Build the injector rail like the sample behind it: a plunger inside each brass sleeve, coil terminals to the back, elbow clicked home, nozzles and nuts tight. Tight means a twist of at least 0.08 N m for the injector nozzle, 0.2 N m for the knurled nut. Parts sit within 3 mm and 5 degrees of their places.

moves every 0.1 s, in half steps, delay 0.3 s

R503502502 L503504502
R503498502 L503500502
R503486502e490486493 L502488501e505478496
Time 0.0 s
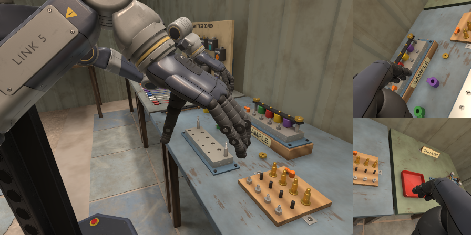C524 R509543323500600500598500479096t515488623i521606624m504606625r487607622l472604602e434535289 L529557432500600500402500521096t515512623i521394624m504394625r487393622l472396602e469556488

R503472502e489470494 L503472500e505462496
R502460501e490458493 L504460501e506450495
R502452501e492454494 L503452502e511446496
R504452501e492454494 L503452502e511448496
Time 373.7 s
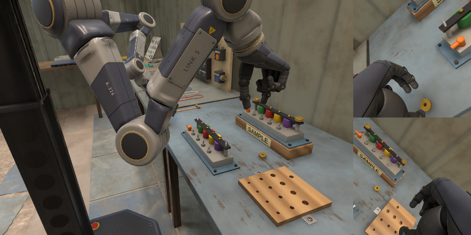C524 R544543365500600500587500549023t515521624i515573625m507544574r490540566l479539559e481556347 L483592465500600499405500470030t515475624i523431625m506429625r490460565l479461559e458502524

hold
hold
L500502497
L501502496
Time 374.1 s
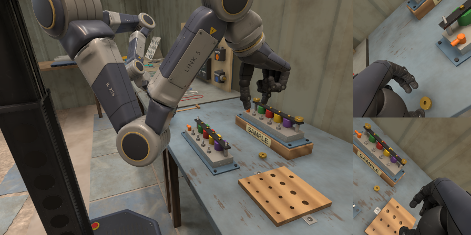C524 R544543365500600500587500549023t515521624i515573625m507544574r490540566l479539559e481556347 L483592466500600500405500470036t515478624i524428625m506428625r490460566l479461560e458503524

hold
hold
hold
L498512499
L497522500e485522507
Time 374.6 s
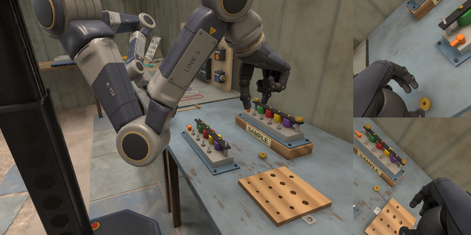C524 R544543365500600500587500549023t515521624i515573625m507544574r490540566l479539559e481556347 L483592465500600500405500470036t515478624i524428625m506428625r490460566l479461560e459503524

L498528499e476534512
L498532499
L498530499
L498526499
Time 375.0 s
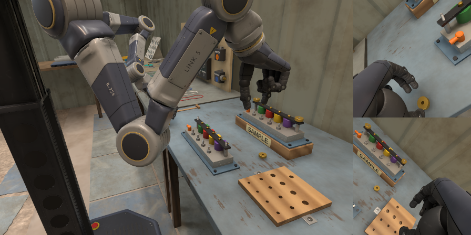C524 R544543365500600500587500549023t515521624i515573625m507544574r490540566l479539559e481556347 L483596465500600500405500470036t515478624i524428625m506428625r490460566l479461560e456508525

L498520499
L498516499
hold
hold
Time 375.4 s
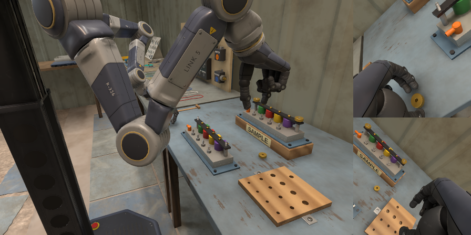C524 R544543365500600500587500549023t515521624i515573625m507544574r490540566l479539559e481556347 L483602465500600500405500470036t515478624i524428625m506428625r490460566l479461560e455512524

Lt500496500i500504500m500504500
Lt500495500
Li500505500m500504500
Lt500496500i500505500m500505500
Lt500496500i500505500
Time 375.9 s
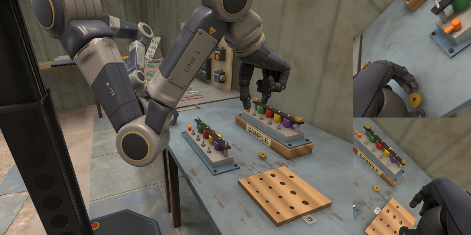C524 R544543365500600500587500549023t515521624i515573625m507544574r490540566l479539559e481556347 L483602465500600500405500470033t515477624i524429625m506429625r490460566l479461560e455513524

Lt500496500i500505500m500505500
Lt500496500i500505500m500505500
Lt500495500i500505500
Lt500499500i500501500m500505500
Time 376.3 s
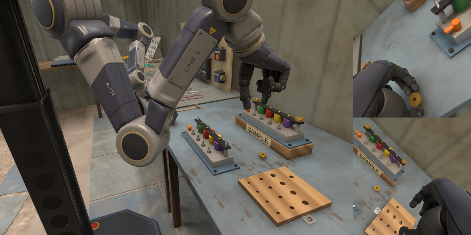C524 R544543365500600500587500549023t515521624i515573625m507544574r490540566l479539559e481556347 L483602465500600500405500470023t515473624i524435625m506435625r490460566l479461560e455512524

Lm500505500
Lt500495499i499503499m500501499
Lt501489497i499506498m500502498r500500498l500500498
Lt501483496i499508498m500504498r500500497l501500497
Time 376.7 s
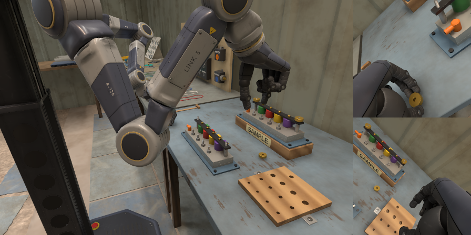C524 R544543365500600500587500549023t515521624i515573625m507544574r490540566l479539559e481556347 L483602465500600500405500470019t515473625i524438626m506439626r490460566l479461560e455512524

Lt501483496i499508498m500506498
Lt501484496r500500497l501499497
L500492497m500506497r500500497
L500474497l500500498
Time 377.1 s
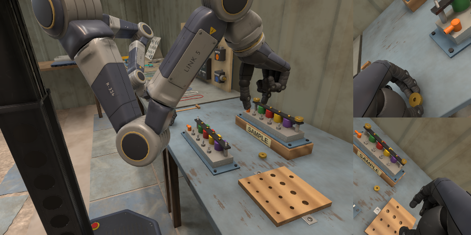C524 R544543365500600500587500549023t515521624i515573625m507544574r490540566l479539559e481556347 L483602465500600500405500470017t515471624i524439625m506439625r490460564l479461558e455512524

L504446495500494500500t501490497i499507498m500504498r500500497l500500498e505468504
L513424490500482500500l500500498e514466498
L533414475500456500500r500499497l500499498e533494475
L551418461500430500500t502487497m499505498l500499498e552532446
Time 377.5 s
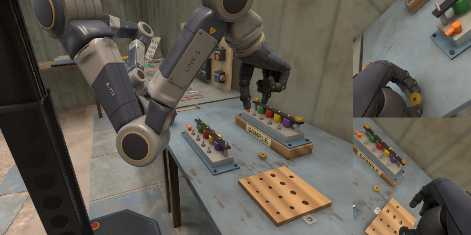C524 R544543365500600500587500549023t515521624i515573625m507544574r490540566l479539559e481556347 L483598465500600500405500469017t515471625i524439626m507439625r490460561l479460555e455509525

L561440451500412500500t502486496i498507497r500499498e567558410
L565464449502404501500t502485495i498508497m499506497l500499498e580532388
L566486447500402503500t502485496r499499498e588482378
L568496446502402501500l500499499e579450379
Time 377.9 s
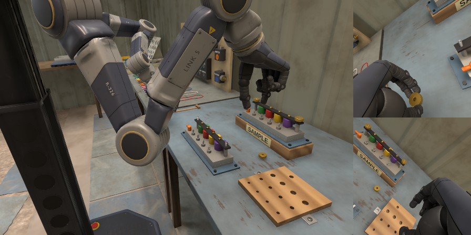C524 R544543365500600500587500549023t515521624i515573625m507544574r490540566l479539559e481556347 L492580460501600499424500435017t515471624i524439626m506439625r490459558l479459552e465514514

L565500449500406500500i499509497r499499499e561446384
L560500452500412497500e541458394
L546500464500432497500e522484419
L529500477500454500500
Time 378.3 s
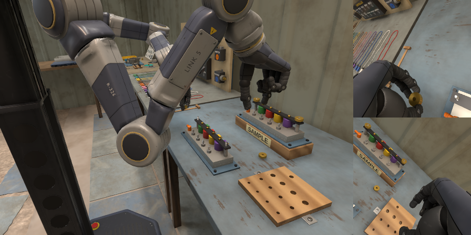C524 R544543365500600500587500549023t515521624i515573625m507544574r490540566l479539559e481556347 L507577448499600500488500401016t515471624i524439625m505440625r490458556l478458551e482508488

L513502492499476502500
L503502500498494499500
hold
hold
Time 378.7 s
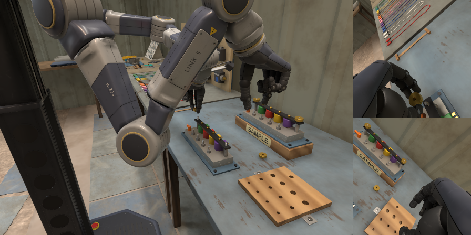C524 R544543364500600500587500549023t515521624i515573625m507544574r490540566l479539559e481556347 L516577441499600500533501405016t515471624i524439625m505440624r490458556l478458551e485507475

hold
hold
L499500502
hold
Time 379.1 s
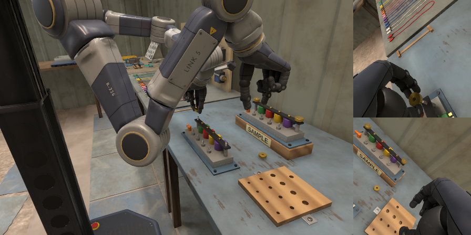C524 R544543364500600500587500549023t515521624i515573625m507544574r490540566l479539559e481556347 L516577441500600500533500406016t515471624i524439625m505440624r490458556l478458551e484507476

L499500502
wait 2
L497510500500498500500
L497518500
L497520500
L498518499
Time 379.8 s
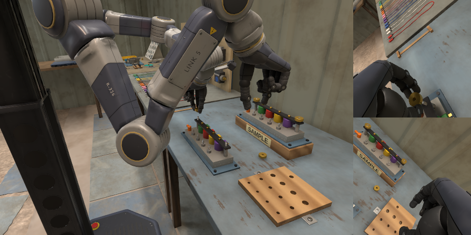C524 R544543364500600500587500549023t515521624i515573625m507544574r490540566l479539559e481556347 L516577442500600500534500406016t515471624i524439625m505440624r490458556l478458551e484507476

L498514499t502485496i498509497m501505498r500499500
L497512500
L497512500
L497512500
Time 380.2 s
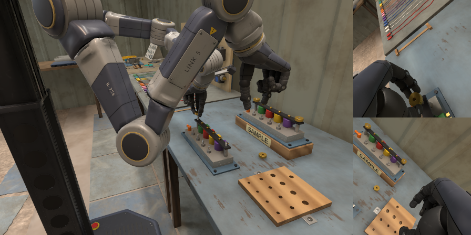C524 R544543364500600500587500549023t515521624i515573625m507544574r490540566l479539559e481556347 L516581441500600500534500406016t515471624i524439625m506440624r490458556l478458551e484509475

Lt502489497i498507498m499503499
hold
hold
L498504499
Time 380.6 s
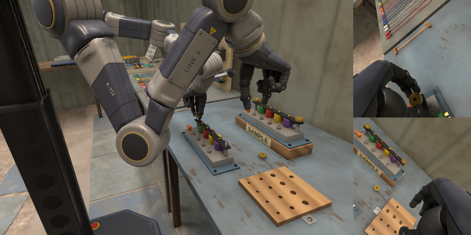C524 R544543364500600500587500549023t515521624i515573625m507544574r490540566l479539559e481556347 L516583442500600500534500406017t515471624i524439625m507439625r490457556l478458551e484510475

L498508499
L498510499
L497508500500508500500
L499504502501548498500e504480515
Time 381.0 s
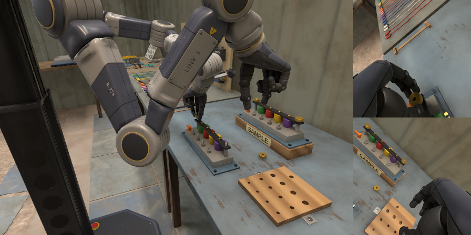C524 R544543364500600500587500549023t515521624i515573625m507544574r490540566l479539559e481556347 L516584441500600500534500406017t515471624i523438626m506439625r490457556l478458551e484511474

L502504501501592498500
L502504501500612500500t501488497i499509497m500504499e500458550
L502502501500614500500t501486496i499510497m500505498
L502502501500614500500t501485496e491446566
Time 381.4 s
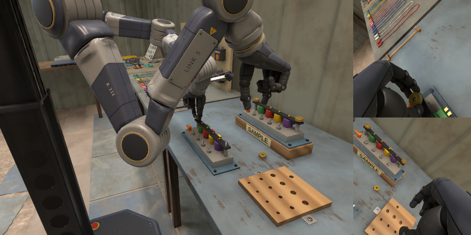C524 R544543364500600500587500549023t515521624i515573625m507544574r490540566l479539559e481556347 L516584441500600500499500400017t515471624i523438626m506439625r490457556l478458551e484508478

L500502500500614500500
L500502500500614500500e477444575
L500502500500614500500e469440579
L500502500498612499500e464442573
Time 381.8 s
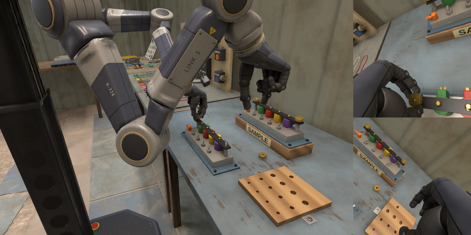C524 R544543364500600500587500549023t515521624i515573625m507544574r490540566l479539559e481556347 L517584441500600500423500436016t515471624i524439625m506440625r490457556l478458551e482498491

L500504500498610499500e458464571
L500502500500602500500
L500502500500592500500e489434502
L500504500497582500500
